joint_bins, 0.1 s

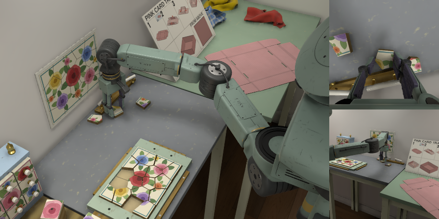R joints 46 97 -87 64 -85 96 -145, 849 -156 27, 0 0 -100, 29 96 0, 47. Torso joints 568. Base. Camera 176 680 976, 36 -65 -67, -88 -48 -1

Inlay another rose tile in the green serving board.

128 128 128 128 128 128 128 88 128 128 128 128
